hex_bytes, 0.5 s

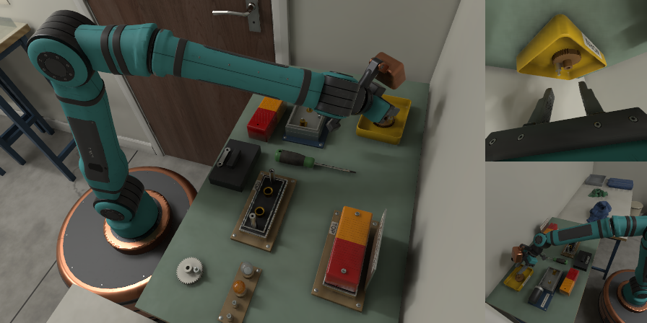R 276 615 626, 68 61 42, -53 0 85, 44. Camera 693, -11 78 62, 99 14 0

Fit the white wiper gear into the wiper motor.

ABA7692D487982C860B9A
